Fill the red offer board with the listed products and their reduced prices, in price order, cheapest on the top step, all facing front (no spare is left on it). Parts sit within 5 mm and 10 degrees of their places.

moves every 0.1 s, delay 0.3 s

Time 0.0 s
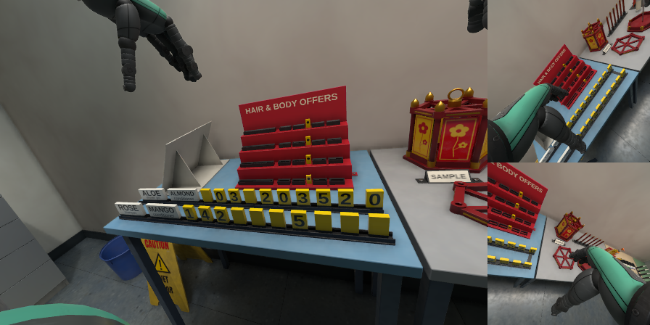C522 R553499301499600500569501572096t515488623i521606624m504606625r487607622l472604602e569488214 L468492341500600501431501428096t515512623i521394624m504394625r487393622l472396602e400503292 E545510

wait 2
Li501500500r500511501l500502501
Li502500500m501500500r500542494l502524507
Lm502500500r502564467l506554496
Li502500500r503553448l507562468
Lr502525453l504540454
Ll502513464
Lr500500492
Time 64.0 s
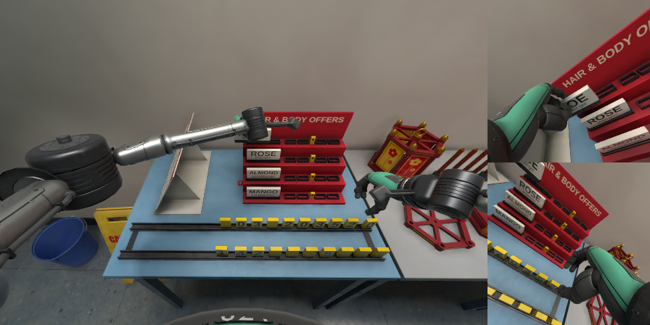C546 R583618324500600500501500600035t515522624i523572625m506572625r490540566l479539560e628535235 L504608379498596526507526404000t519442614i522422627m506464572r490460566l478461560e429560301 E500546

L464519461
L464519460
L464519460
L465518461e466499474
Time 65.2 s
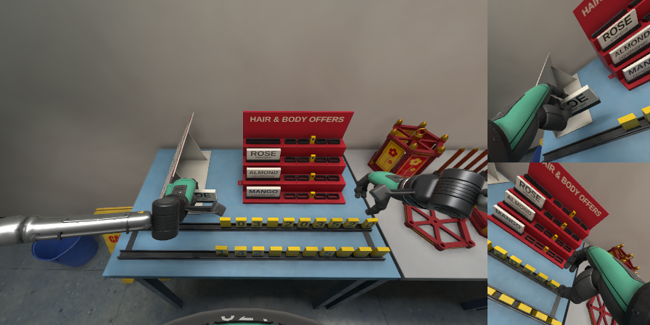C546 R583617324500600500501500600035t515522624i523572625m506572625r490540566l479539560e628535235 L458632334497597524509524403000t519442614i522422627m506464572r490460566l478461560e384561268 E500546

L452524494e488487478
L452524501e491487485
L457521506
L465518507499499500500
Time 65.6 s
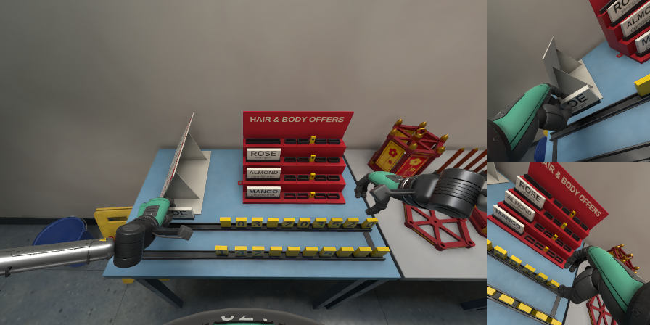C546 R583617324500600500501500600035t515522624i523572625m506572625r490540566l479539560e628535235 L442640327497597523509523403000t519442614i522422627m506464572r490460566l478461560e378557258 E500546

L478511505
L491504502500500500500
hold
L500499500
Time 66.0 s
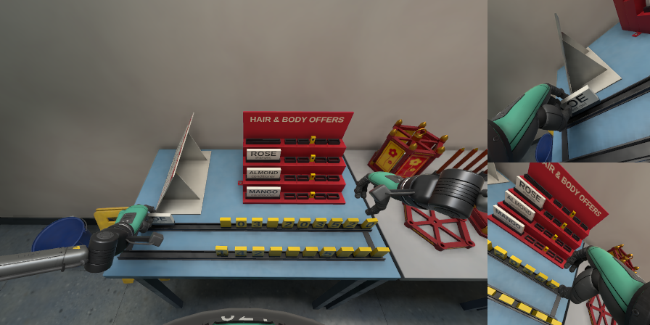C546 R583618324500600500501500600035t515522624i523572625m506572625r490540566l479539560e628535235 L423651329497597522510522403000t519442614i522422627m506464572r490460566l478461560e376554253 E500546

hold
hold
L501502501
L502505501
L501507500
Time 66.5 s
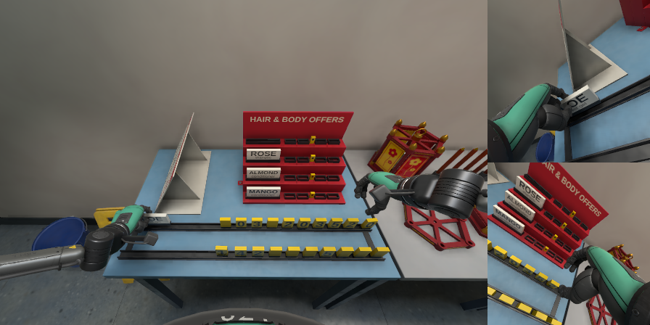C546 R583618324500600500501500600035t515522624i523572625m506572625r490540566l479539560e628535235 L422651329497597522510523403000t519442614i522422627m506464572r490460566l478461560e376554253 E500546

L501509499
L500510499
L500510500
L500507500
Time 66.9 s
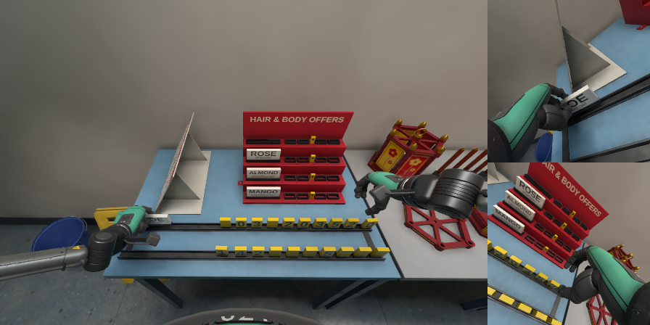C546 R583618324500600500501500600035t515522624i523572625m506572625r490540566l479539560e628535235 L422653330497597522510523403000t519442614i522422627m506464572r490460566l478461560e376555254 E500546

L500504500501501500500
L499502499
hold
hold
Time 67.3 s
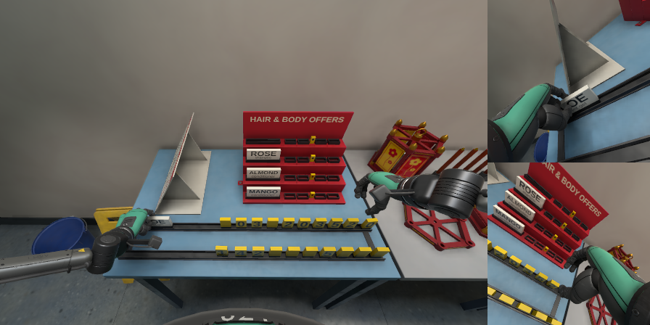C546 R583618324500600500501500600035t515522624i523572625m506572625r490540566l479539560e628535235 L422657330497597523510523403000t519442614i522422627m506464572r490460566l478461560e377557255 E500546

hold
Lt496516508i500498500
Li500496500
Lt496516508i500495500
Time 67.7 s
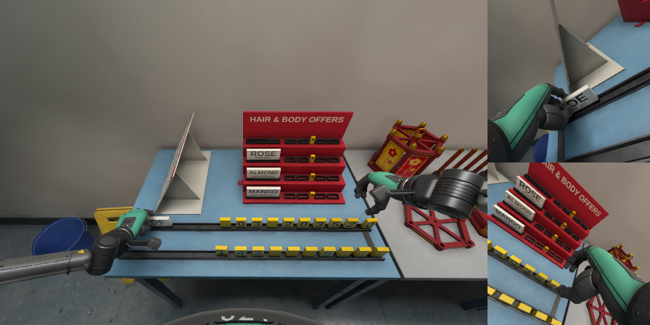C546 R583618324500600500501500600035t515522624i523572625m506572625r490540566l479539560e628535236 L422657330497597524509524403000t519441614i522422627m506464572r490460566l478461560e377557255 E500546

Lt498510503i500498500
Lt500500499i500501500
Lt500496498i500503500
Lt501494498
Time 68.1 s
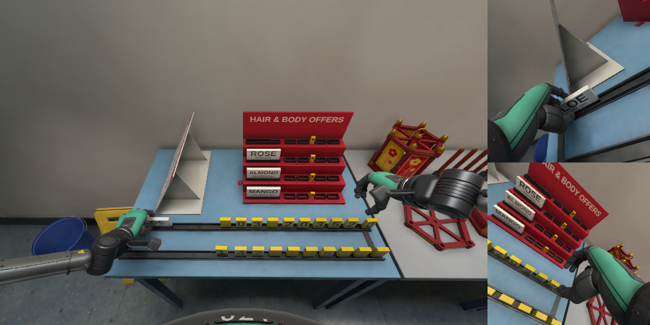C546 R583618324500600500501500600035t515522624i523572625m506572625r490540566l479539560e628535235 L422657330497597524509524403002t515458622i522418627m506464572r490460566l478461560e377557255 E500546

Lt501496498
Lt501497499
hold
hold
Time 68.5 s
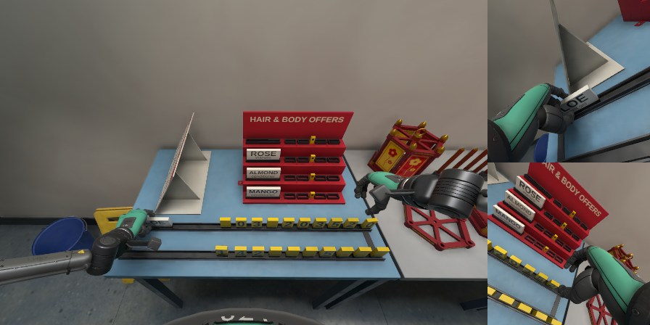C546 R583618324500600500501500600035t515522624i523572625m506572625r490540566l479539560e628535235 L422657330497597524509524403000t516454620i522421627m506464572r490460566l478461560e377557255 E500546

L500497500
L500491500
L500476501t499501501
L500466500t499503502i500499500
L500473500502500500500t499504502i500499499
L500488500505500500500t499505502i499498499
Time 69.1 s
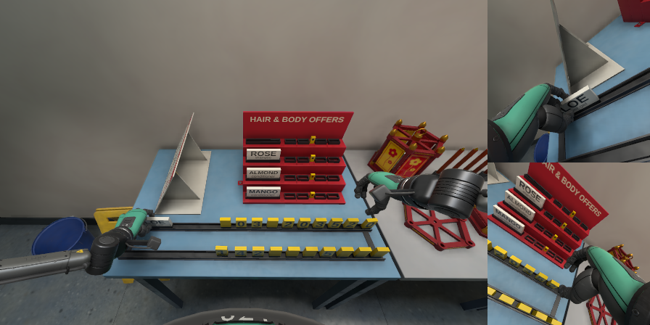C546 R583618324500600500501500600035t515522624i523572625m506572625r490540566l479539560e628535235 L422655330497597523509523403000t517452619i522421627m506464572r490460566l478461560e376555253 E500546

L499502501509501500500t499506503i499498499
L499509501513502501500
L499511500514503501500t499504502
L500509500512503500500
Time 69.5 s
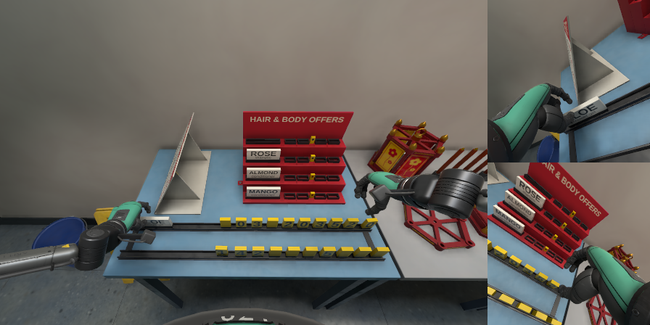C546 R583618324500600500501500600035t515522624i523572625m506572625r490540566l479539560e628535236 L422646330497596528509528404000t515456622i521420626m506464572r490460566l478461560e374552251 E500546

L500505500507501500500
L501502500503500500500
hold
hold
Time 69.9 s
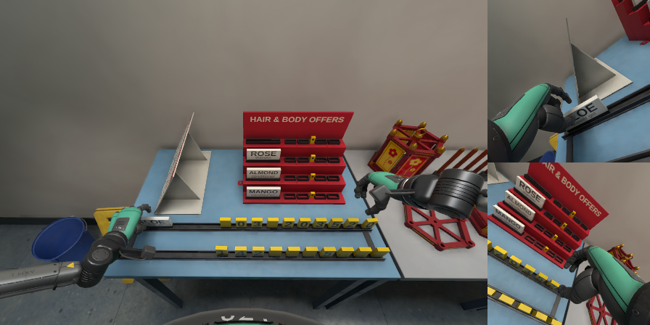C546 R583618324500600500501500600035t515522624i523572625m506572625r490540566l479539560e628535235 L422649331498590544505545411005t514461624i521418626m506464572r490460566l478461560e376557251 E500546

hold
L501502498
L502505497500500501500
L502510497
L501513498e505508507
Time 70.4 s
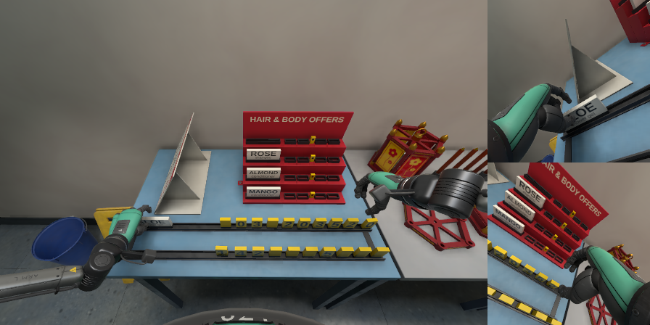C546 R583618324500600500501500600035t515522624i523572625m506572625r490540566l479539560e628535235 L422650331498589546506546411005t514461624i521418626m506464572r490460566l478461560e376557251 E500546

L500512498e504506506
L499507498e502503503
hold
L500500499
